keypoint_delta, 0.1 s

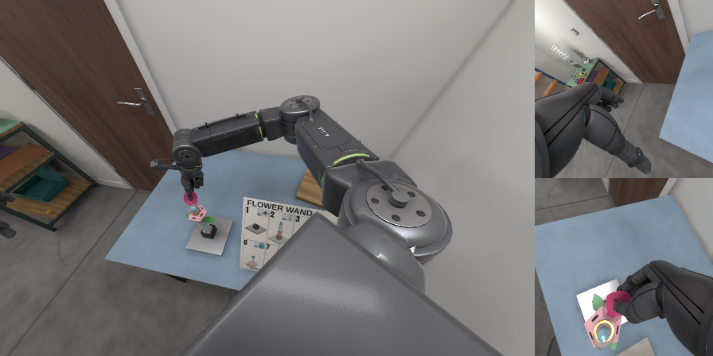R -252 500 316, -1 82 -57, -37 53 77, 0, tips 13 33 103, 20 45 105, 6 45 105, -8 36 47, -18 35 42. L -505 316 158, 0 100 0, 70 0 -71, 81, tips 13 10 103, 18 -89 104, 3 -90 105, -11 -90 102, -24 -88 86. Base. Head -44 51. Camera 742, 0 78 62, 100 0 0

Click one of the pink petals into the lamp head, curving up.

R504507492500499500500499500t503532481i495480489m498483489r500500500l500500500 L500500500 B500500500
